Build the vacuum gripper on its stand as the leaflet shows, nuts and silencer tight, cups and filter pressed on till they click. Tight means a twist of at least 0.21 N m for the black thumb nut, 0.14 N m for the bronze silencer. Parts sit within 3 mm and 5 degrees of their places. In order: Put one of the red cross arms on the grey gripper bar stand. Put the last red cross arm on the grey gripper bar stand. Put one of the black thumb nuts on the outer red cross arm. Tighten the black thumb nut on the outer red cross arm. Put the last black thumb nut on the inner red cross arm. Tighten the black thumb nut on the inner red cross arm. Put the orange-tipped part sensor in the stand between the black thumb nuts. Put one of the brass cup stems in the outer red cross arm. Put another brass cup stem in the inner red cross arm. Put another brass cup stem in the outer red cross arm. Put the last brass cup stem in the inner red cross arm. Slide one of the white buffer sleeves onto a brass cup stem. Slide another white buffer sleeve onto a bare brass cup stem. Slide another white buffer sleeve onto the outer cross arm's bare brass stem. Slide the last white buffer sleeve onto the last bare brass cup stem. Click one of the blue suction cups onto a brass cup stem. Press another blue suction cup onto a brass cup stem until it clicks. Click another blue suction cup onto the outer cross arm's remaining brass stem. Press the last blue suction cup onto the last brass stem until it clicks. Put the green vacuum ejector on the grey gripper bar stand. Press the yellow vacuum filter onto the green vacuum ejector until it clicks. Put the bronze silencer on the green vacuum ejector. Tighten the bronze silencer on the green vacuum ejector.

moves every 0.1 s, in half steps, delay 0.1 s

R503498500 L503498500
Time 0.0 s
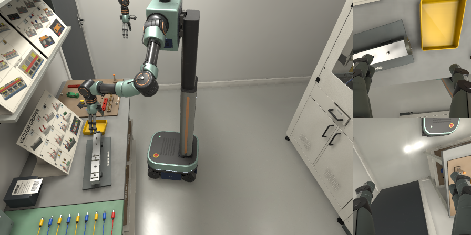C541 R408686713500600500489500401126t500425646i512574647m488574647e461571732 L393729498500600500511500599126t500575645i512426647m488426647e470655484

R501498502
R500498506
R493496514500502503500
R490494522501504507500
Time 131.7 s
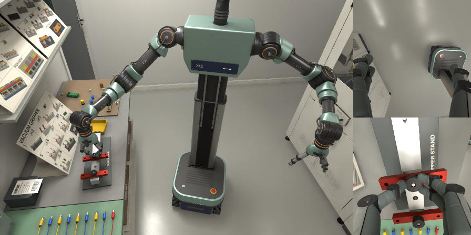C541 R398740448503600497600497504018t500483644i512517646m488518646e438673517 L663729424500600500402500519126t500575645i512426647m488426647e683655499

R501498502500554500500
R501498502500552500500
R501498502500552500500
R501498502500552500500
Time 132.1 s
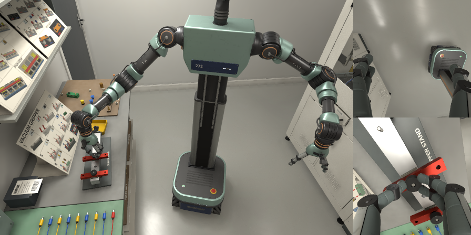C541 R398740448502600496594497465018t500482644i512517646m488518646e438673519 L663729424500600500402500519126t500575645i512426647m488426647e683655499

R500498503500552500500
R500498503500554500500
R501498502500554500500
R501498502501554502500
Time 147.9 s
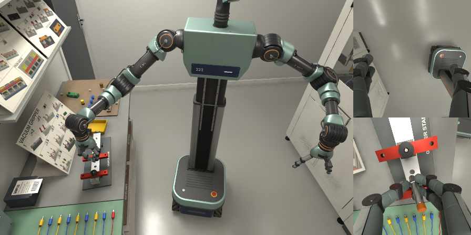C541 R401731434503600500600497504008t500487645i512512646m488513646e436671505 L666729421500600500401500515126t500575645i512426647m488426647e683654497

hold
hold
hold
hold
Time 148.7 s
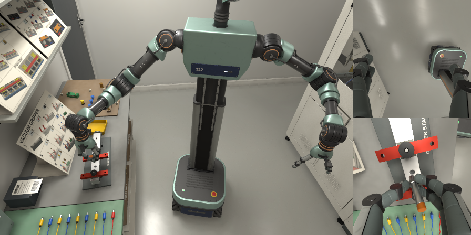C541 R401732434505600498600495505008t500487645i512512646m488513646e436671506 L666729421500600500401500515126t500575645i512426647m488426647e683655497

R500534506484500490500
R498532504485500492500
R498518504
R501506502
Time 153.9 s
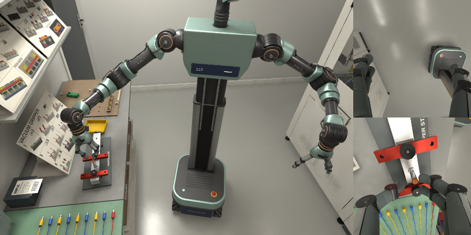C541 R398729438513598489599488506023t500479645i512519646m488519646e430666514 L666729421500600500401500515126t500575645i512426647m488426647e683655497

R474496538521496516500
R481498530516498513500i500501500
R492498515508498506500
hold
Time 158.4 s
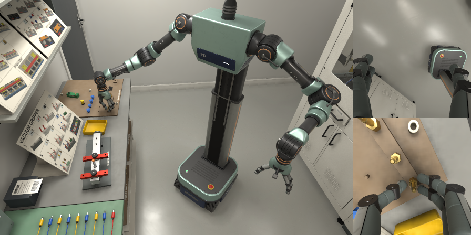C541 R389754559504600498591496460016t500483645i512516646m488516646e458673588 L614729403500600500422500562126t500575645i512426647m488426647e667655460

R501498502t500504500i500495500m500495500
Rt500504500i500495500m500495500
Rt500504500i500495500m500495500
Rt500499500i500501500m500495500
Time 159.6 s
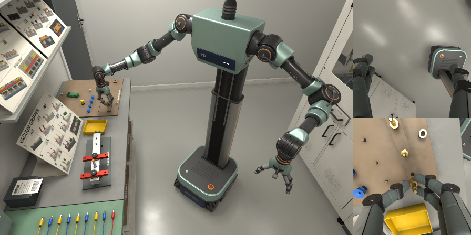C541 R389738560504600500600496504005t500488645i512511647m488509646e458670594 L614729403500600500422500562126t500575645i512426647m488426647e667655460

R500420497500412500500t500508497
R495434488500420500500t500509496i500491496m500494498
R493450480499430498500m500495498
R495472485499458498500
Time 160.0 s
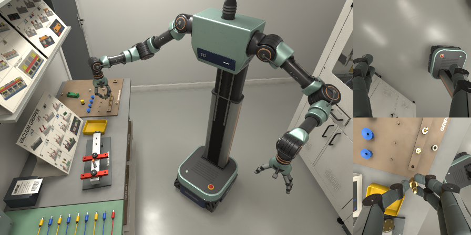C541 R388726557504600502585496553004t500488645i512511647m488508646e455667595 L614729403500600500422500562126t500575645i512426647m488426647e667655460

R499490496i500491497
hold
R503498503500500500500
hold
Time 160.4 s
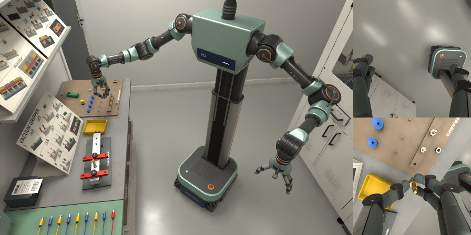C541 R388725556504600502581496558004t500488645i512511647m488508646e455666595 L614729403500600500422500562126t500575645i512426647m488426647e667655460

R501498502 B503499507
B509497519
B516494533
B522492545
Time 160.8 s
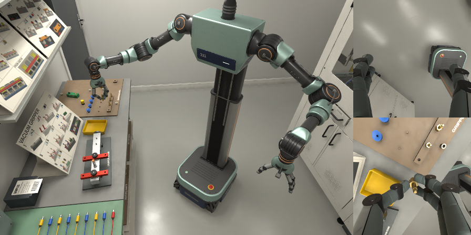C541 R385725545503600502578496562004t500488645i512511647m488508646e450666586 L619729404500600500419500558126t500575645i512426647m488426647e669655463

B527491556
B531491564
B534490571
B536489576
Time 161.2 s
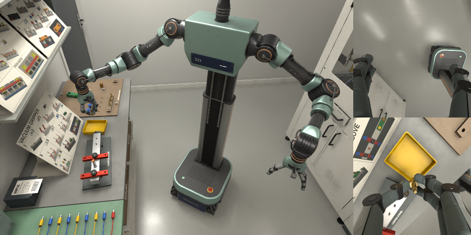C541 R379726495503600503563496577004t500488645i512511647m488508646e435667554 L637729407500600500408500540126t500575645i512426647m488426647e673655475

B535489575
B536489576
B533490570
B530491564
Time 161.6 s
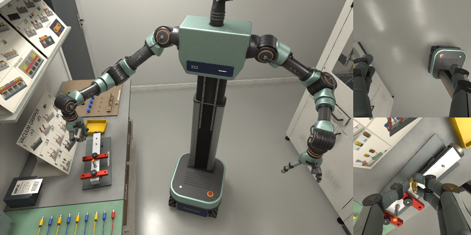C541 R383726450503600504547495588004t500488645i512511647m488508646e426666514 L654729414500600500402500521126t500575645i512426647m488426647e676655489

B526492555
B521493544
B515495532
Ri500490496m500496499 B507497517
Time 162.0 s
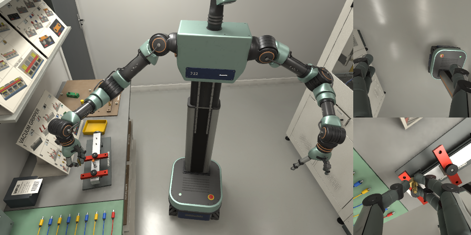C541 R391726419502600504534495594004t500488645i512511647m488508646e425666489 L665729420500600500400500508126t500575645i512426647m488426647e677654498

hold
hold
hold
hold
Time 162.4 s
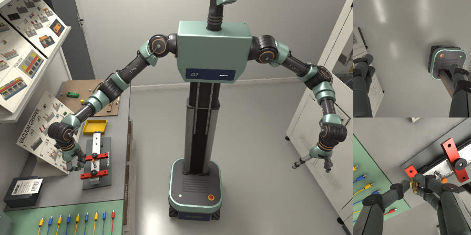C541 R392725418502600504534496594004t500488645i512511647m488508646e425666488 L665729422500600500400500507126t500575645i512426647m488426647e677654499

hold
R499522496504500499500
R499544496507500499500
R502554496507500499500
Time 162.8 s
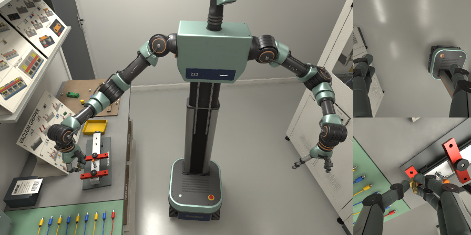C541 R392730417503600507534493594004t500488645i512511647m488508646e428668483 L665729421500600500400500507126t500575645i512426647m488426647e676655499

R502548499506500498500
R501528502
R501508502501500502500
hold
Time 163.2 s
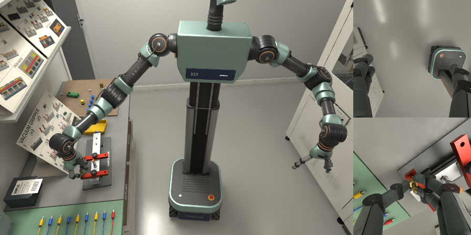C541 R392737416503599510534490594004t500488645i512511647m488508646e431668479 L665729421500600500400500507126t500575645i512426647m488426647e676655499

hold
hold
hold
R501496504
R500496506499500498500
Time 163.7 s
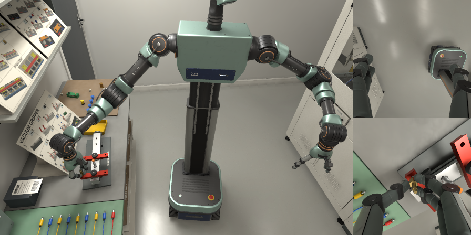C541 R392737417503599510534490594004t500488645i512511647m488508646e431669479 L665729421500600500400500507126t500575645i512426647m488426647e676655499

R500496506
hold
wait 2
R501500502
R501502502
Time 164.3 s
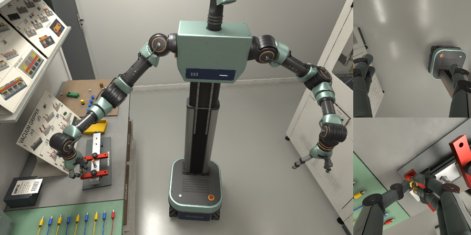C541 R392737417504600509534490594004t500488645i512511647m488508646e431669479 L665729421500600500400500507126t500575645i512426647m488426647e676655499

R500504503t500508497i500489495m500497499
R500504503
R500504503
R501502502
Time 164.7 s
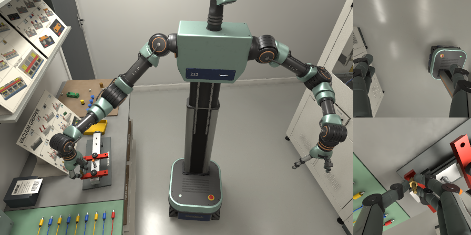C541 R392738417504599509534490594004t500488645i512511647m488508646e431669479 L665729421500600500400500507126t500575645i512426647m488426647e676655499

R501504502
R501508502
R500508503
R500506503
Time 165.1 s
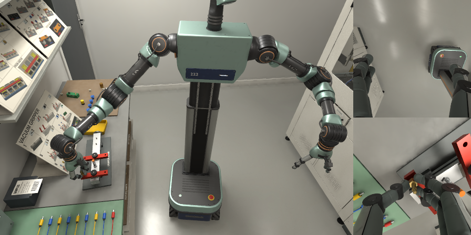C541 R392740417504599509534490594004t500488645i512511646m488508646e432669478 L665729421500600500400500507126t500575645i512426647m488426647e676655499

R500504503
R500498503
hold
hold
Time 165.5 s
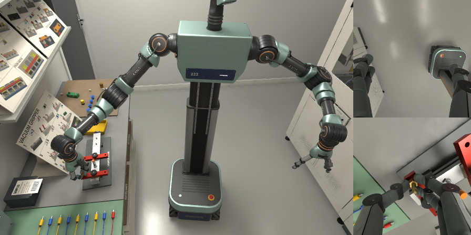C541 R392740417504600509534490594004t500488645i512511646m488508646e432669478 L665729421500600500400500507126t500575645i512426647m488426647e676655499

hold
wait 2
R501498502t500507497i500492496
Rt500503499i500497499m500499500
Rt500499500i500501500m500501500
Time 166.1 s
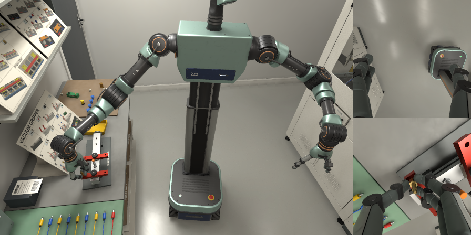C541 R392740417504600509534490594005t500488645i512512647m488509646e432669478 L665729421500600500400500507126t500575645i512426647m488426647e676655499

Rt500498500i500502500m500502500
Rt500496500i500503500m500504500
Rt500496500i500504500m500505500
Rt500493500i500507500m500510500
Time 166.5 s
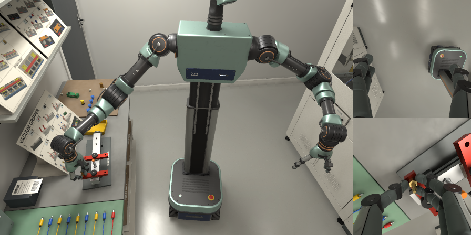C541 R392740417504599509534490594013t500484645i512515647m488513646e432669478 L665729421500600500400500507126t500575645i512426647m488426647e676655499

Rt500495500i500505500m500508500
hold
hold
R500494503
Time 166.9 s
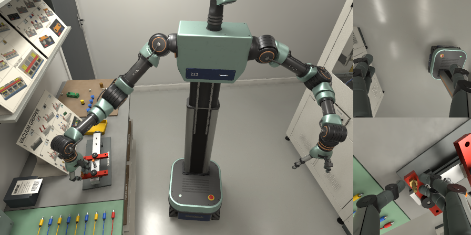C541 R392740417504599509534490594023t500479645i512519647m488519646e432669478 L665729421500600500400500507126t500575645i512426647m488426647e676655499

R500472503
R500446506t500499500i500501500m500501500
R500440521496498501500
R503454540490496503500
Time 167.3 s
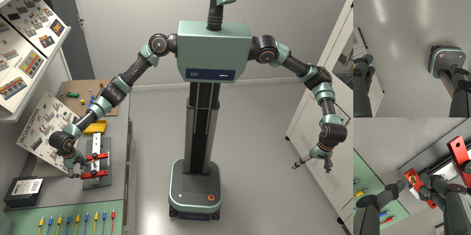C541 R392730419502600507533493594024t500479645i512520647m488520646e428668484 L665729421500600500400500507126t500575645i512426647m488426647e676655499

R505474533491496502500
hold
R501498502
hold
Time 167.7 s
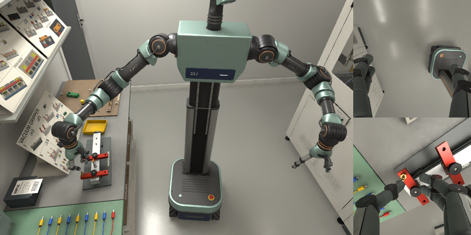C541 R393728422502600504532496595024t500479645i512520647m488520646e424667492 L665729422500600500400500507126t500575645i512426647m488426647e676655499

hold
B497501494
B492502483
B485504469
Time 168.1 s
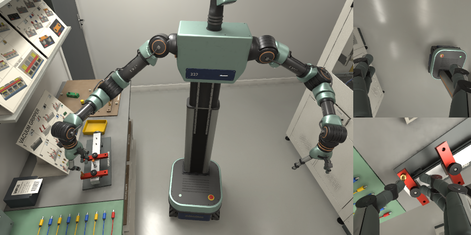C541 R390728429502600505535495594025t500479645i512520647m488520646e424667497 L662729419500600500401500510126t500575645i512426647m488426647e676654497

B479506457
B474508447
B469510437
B466511431
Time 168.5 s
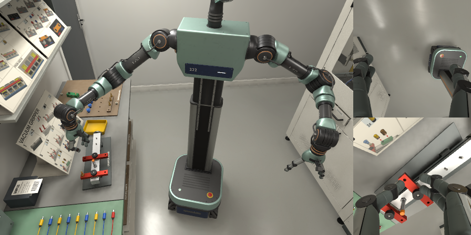C541 R382728462503600504548495588025t500479645i512520647m488520646e425667526 L650729414500600500403500524126t500575645i512426647m488426647e675654488

B465512426
B464512424
B464512423
B465512427
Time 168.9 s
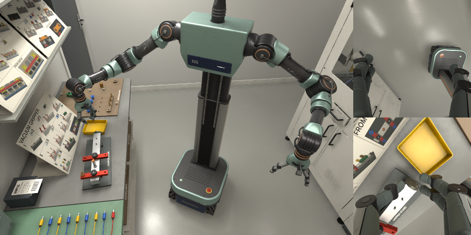C541 R380728522504600503568495573025t500479645i512520647m488520646e435667568 L627729408500600500412500547126t500575645i512426647m488426647e670655475

B468511432
B471509439
B475508448
B480506459
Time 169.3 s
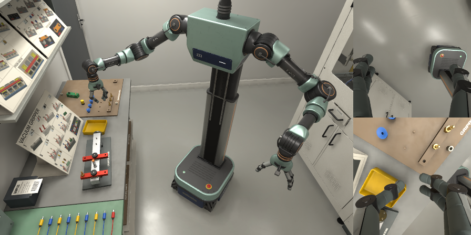C541 R386728558504600502579496562025t500479645i512520647m488520646e451667599 L613729407500600500420500561126t500575645i512426647m488426647e664655465

B487504471
B494502486
hold
hold
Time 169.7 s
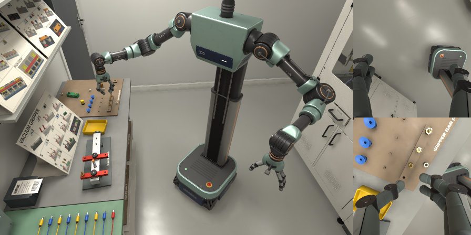C541 R389728570504600502582496557025t500479645i512520647m488520646e456667608 L608729407500600500424500565126t500575645i512426647m488426647e662655462

hold
hold
hold
hold
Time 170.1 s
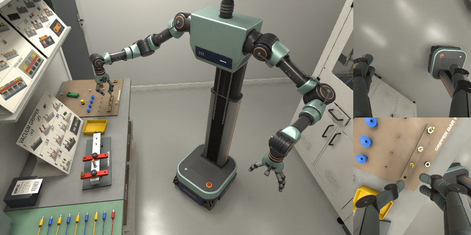C541 R389728569504600502582495557025t500479645i512520647m488520646e456667608 L608729407500600500424500565126t500575645i512426647m488426647e663655462

hold
hold
R501504502
R498530507500498500500
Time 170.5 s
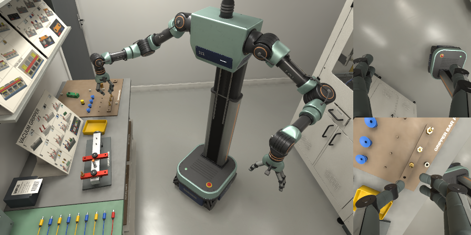C541 R389729570504600502582495557025t500479645i512520647m488520646e456667608 L608729407500600500424500565126t500575645i512426647m488426647e663655462

R498558513500496500500
R499574511
R498572507500498503500
R500544503500498503500
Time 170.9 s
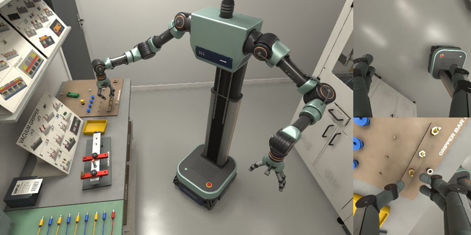C541 R388744571504600502580496559025t500479645i512520647m488520646e458671602 L608729407500600500424500565126t500575645i512426647m488426647e663655462

hold
hold
R503498503
R503502503
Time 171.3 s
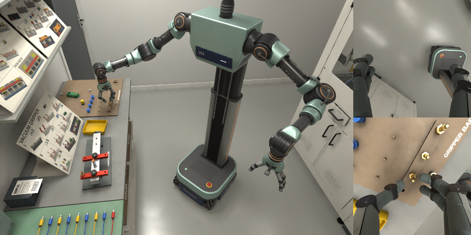C541 R388745572503600502580496560025t500479645i512520647m488520646e458671602 L608729407500600500424500565126t500575645i512426647m488426647e663655462

R501514502500502500500
R501528502500504500500
R501534502
R501534502500502500500t500504500i500495500m500496500
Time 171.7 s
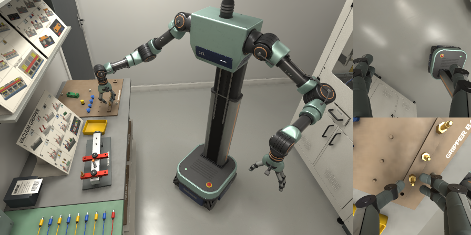C541 R388751572504600502581496558025t500479645i512520647m488520646e458672599 L608729407500600500424500565126t500575645i512426647m488426647e663655462

R501524502t500505500i500494500m500495500
R501512502
R501504502t500505500i500494500m500495500
Rt500505500i500494500m500495500
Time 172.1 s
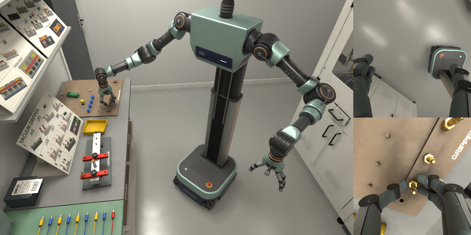C541 R388754572504600502582496558014t500484645i512515647m488516647e458673596 L608729407500600500424500565126t500575645i512426647m488426647e663655462

Ri500494500m500495500
Rt500499500i500494500m500495500
Rt500499500i500494500m500495500
Ri500499500m500495500
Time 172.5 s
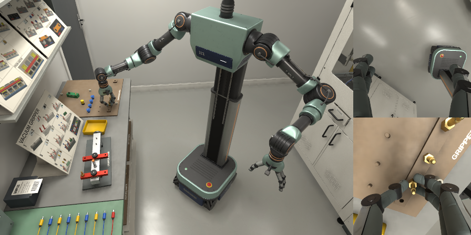C541 R388754572504600503582496558009t500484646i512510647m488511647e458673596 L608729407500600500424500565126t500575645i512426647m488426647e663655462

R501500502m500495500
Rt500504498i500497498m500499499
R501496502t500508497i500494498m500497498
R501478502500498500500t500511496i500491497m500494497
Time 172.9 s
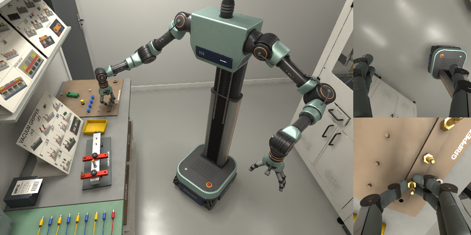C541 R388754572504600503582496558007t500484646i512508647m488509647e458673597 L608729407500600500424500565126t500575645i512426647m488426647e663655462

R501452502500492500500t500510496i500493497m500494497
R500424503498482501500t500507498i500494498m500496498
R503408503498474501500i500493497
R498402501500470500500t500507497m500496498
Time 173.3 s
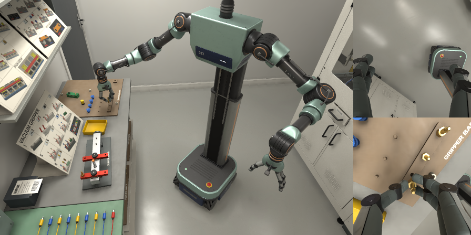C541 R388740572502600503574497567005t500486645i512508647m488508646e458670605 L608729407500600500424500565126t500575645i512426647m488426647e663655462

R492406499499468498500t500508497i500492497m500495498
R477434491499474498500t500509496i500491496m500494498
R467466486499480498500
R478488490
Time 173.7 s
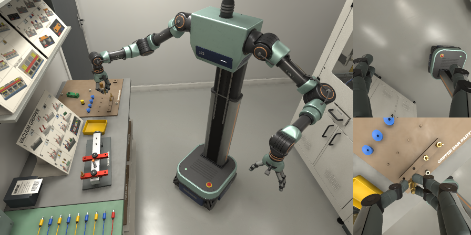C541 R383725570503600502559497581005t500486645i512508647m488508646e454665604 L608729407500600500424500565126t500575645i512426647m488426647e663655462

R493496498500496500500
hold
R503496503
B500500501
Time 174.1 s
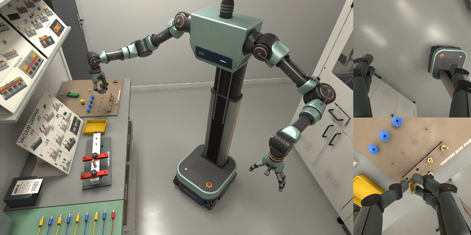C541 R383725570502600503558496581005t500486645i512508647m488508646e453665603 L608729407500600500424500565126t500575645i512426647m488426647e663655462

B503499507
B508498520
B513496535
B518495548
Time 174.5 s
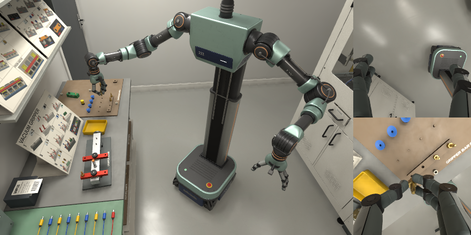C541 R380725558502600502554497584005t500486645i512508647m488508646e449665594 L614729408500600500420500560126t500575645i512426647m488426647e665655466

B522494558
B525494566
B527494572
B528493576
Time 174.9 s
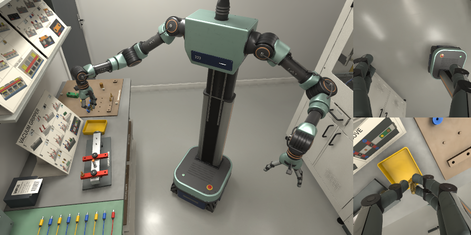C541 R375726514502600503537497593005t500486645i512508647m488508646e436665563 L634729411500600500410500544126t500575645i512426647m488426647e673655479

B527493574
B526494572
B523495562
B520495553
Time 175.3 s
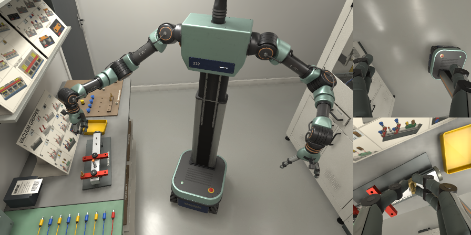C541 R381726462501600504515496599005t500486645i512508647m488508646e429665527 L656729421500600500403500522126t500575645i512426647m488426647e679655494

B516495542
B511497530
B505499514
hold
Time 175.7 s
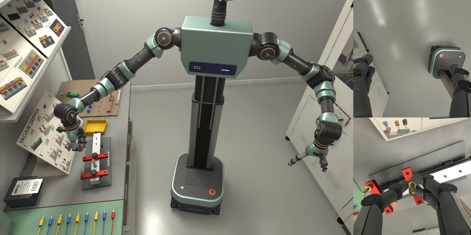C541 R386726446501600504507496600005t500486645i512508647m488508646e429665511 L663729425500600500401500515126t500575645i512426647m488426647e681654501

hold
R503518500501500502500 B500500500
R503542495504500502500
R503552492504500502500
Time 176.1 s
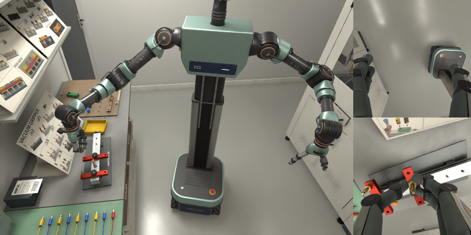C541 R386730446500600505507495600005t500486645i512508647m488508646e431667508 L663729426500600500401500515126t500575645i512426647m488426647e681655501

R503548495504500502500
R503528500
R501508504
hold
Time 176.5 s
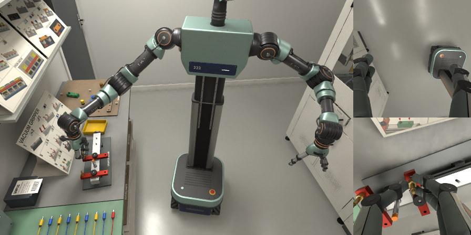C541 R387737445499600507507493599005t500486645i512508647m488508646e433668505 L663729425500600500401500515126t500575645i512426647m488426647e681655501

hold
R500498500
R497500497
hold
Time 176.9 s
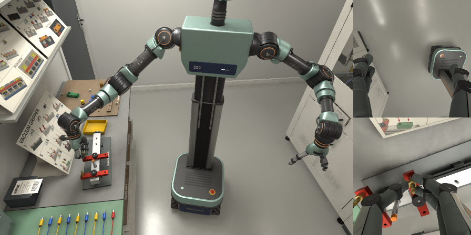C541 R386737444499600507507493599005t500486645i512508647m488508646e433668504 L663729425500600500401500515126t500575645i512426647m488426647e681655501

hold
hold
hold
R501498504
